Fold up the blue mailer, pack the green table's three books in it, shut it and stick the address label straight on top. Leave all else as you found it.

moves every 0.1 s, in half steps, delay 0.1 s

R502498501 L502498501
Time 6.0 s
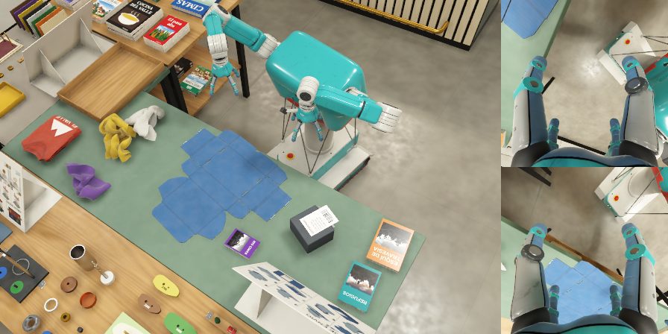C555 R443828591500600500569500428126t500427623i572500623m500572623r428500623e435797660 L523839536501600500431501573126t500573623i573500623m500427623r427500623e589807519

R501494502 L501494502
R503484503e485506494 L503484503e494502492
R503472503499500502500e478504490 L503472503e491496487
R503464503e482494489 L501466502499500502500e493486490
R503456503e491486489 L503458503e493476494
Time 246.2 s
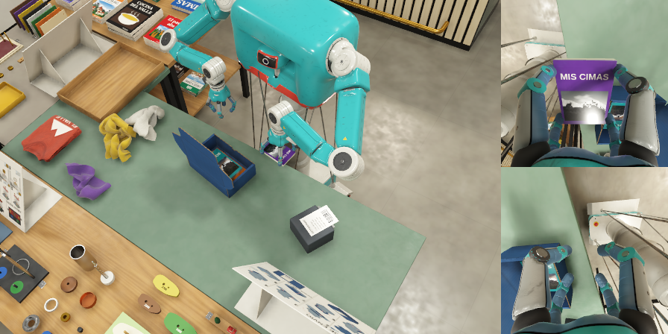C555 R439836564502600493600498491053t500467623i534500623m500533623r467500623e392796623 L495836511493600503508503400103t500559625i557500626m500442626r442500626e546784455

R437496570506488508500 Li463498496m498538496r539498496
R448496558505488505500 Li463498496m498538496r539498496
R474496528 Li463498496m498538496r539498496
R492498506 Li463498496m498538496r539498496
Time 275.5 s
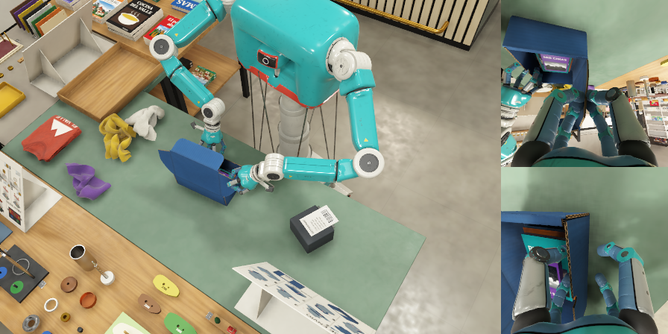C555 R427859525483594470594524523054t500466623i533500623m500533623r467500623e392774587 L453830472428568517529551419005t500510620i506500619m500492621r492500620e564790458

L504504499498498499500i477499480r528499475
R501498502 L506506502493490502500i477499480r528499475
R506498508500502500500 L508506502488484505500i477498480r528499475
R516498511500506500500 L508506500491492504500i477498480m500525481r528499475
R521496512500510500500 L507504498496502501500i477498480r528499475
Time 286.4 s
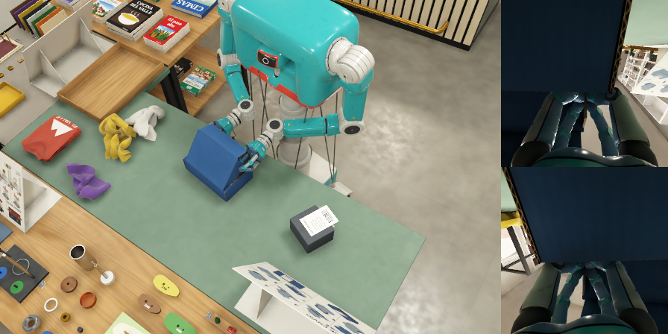C555 R422842529421508439534423446002t500492620i508500620m500507620r491500620e445830632 L458842497435508424552577464003t500509620i507500619m500493620r491500621e564830537

Rt500513490i478500482m500479483r523500482
Rt500504496i489500492m500490492r512500492
Rt500493502i505500501m500505501r496500501
Rt500488503i512500503m500512503r489500503
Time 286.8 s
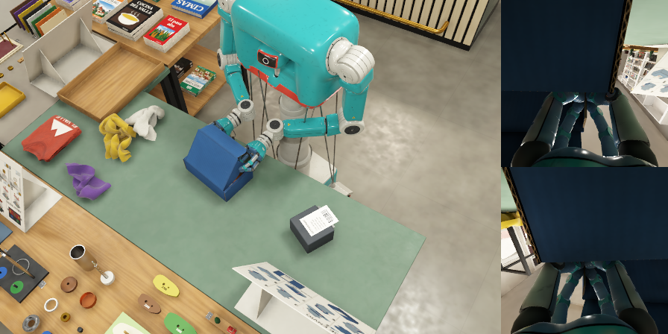C555 R422842529422509439534423446002t500492620i508500620m500508620r491500620e445830632 L458842497435508424552577464003t500509620i507500619m500493620r491500621e564830537

Rt500487503i513500503m500513503r487500503 L502506499
Rt500489503i511500503m500511503r488500503
Rt500496501i505500501m500505501r492500501
Rt500500501i501500501m500501501
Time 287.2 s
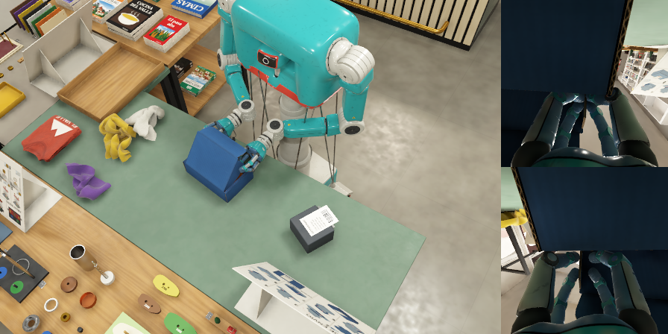C555 R423842529422508438535423447026t500480623i519500623m500519622r480500623e445830632 L458843497435508424552577464003t500509620i507500619m500493620r492500621e564830537

Rt500502500i499500500
Rt500504499i496500499m500497499r504500499
Rt500505498i494500498m500495498r508500498
Rt500502499i500500499m500500499r504500500
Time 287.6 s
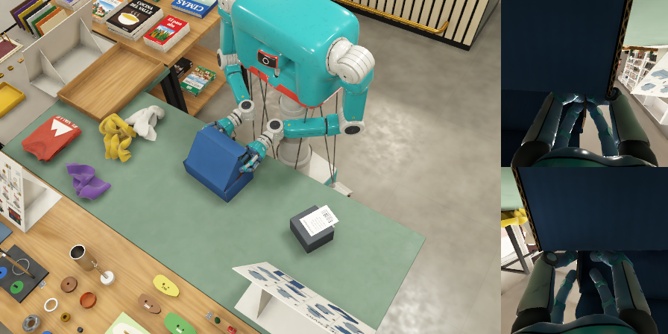C555 R423842529422507438535423447028t500479624i520500623m500520623r476500624e445830632 L458843497435508424552577463003t500509620i507500619m500493620r492500621e564830537

Ri502500500m500502500r502500500
Rt500498500i504500501m500504501r499500500
R510490517502496499500t500495500i506500501m500506501r496500500
R522480541507494496500t500497500i503500501m500503501r498500500
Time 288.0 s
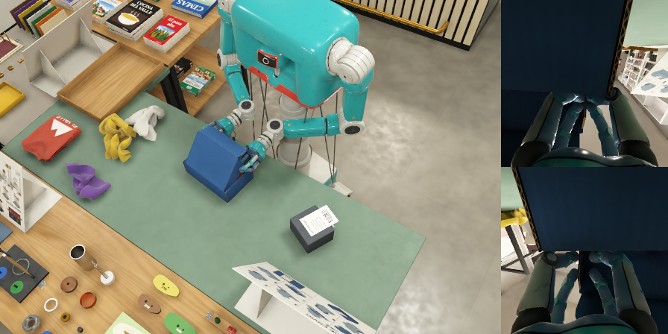C555 R423842529422507438535423447027t500480623i519500623m500520622r479500623e445830632 L458843497435508424552577463003t500509620i507500619m500493620r492500621e564830537

R506476552515490490500t500494500i505500500m500506501r494500500
R473478546523484486500t500498500i502500500r498500500
R450478538525482484500t500496500i505500500m500507500r496500500
R448476531526482482500t500499500i503500500r499500500e422468541
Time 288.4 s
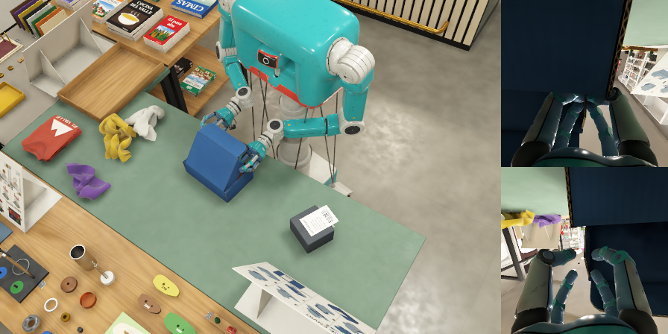C555 R423838538428520433535427441037t500474623i524500623m500524623r474500623e441827644 L458843497435508424552577463003t500509620i507500619m500493620r492500621e564830537

R455472521525484478500t500497500i504500500m500507500r497500500e420466519
R462470510525488476500t500499500i502500500m500504500r499500500e425468500
R469468500526492474500t500497500i503500500m500502500r497500500
R472468494526494474500m500499500
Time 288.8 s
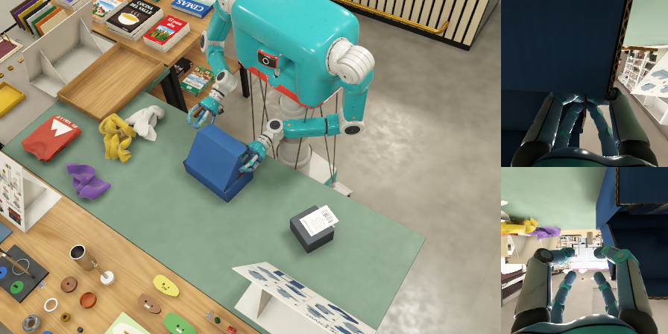C555 R413833543441543431531434432046t500472623i528500623m500531623r472500624e425820649 L458843497435508424552577464003t500509620i507500619m500493620r492500621e564830537

R476468489526494474500t500497500i503500500m500501500r497500500
R479468486526494472500t500499500m500499500
R482468483525496472500t500497500i503500500m500502500r497500500
R485468479525498472500t500499500i502500500m500501500r498500500
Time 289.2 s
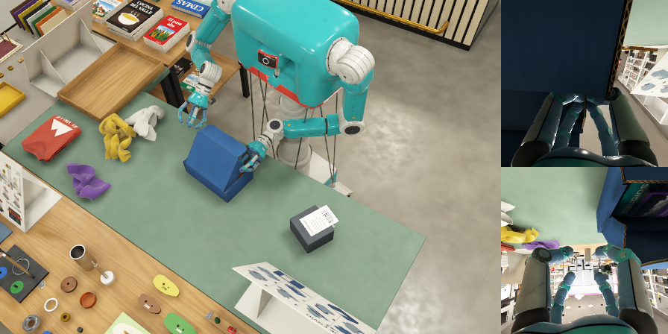C555 R408827541456566439523442421049t500469623i530500623m500531623r470500624e412815640 L458843497435508424552577463003t500509620i507500619m500493620r492500621e564830537

R490468476526498472500t500497500i503500500m500503500r497500500
R495466472526498472500t500499500i501500500m500501500r499500500
R508468465526498474500t500496500i504500500m500504500r496500500e473468411
R522472458528498475500t500499500i501500500m500501500r499500500e470454408
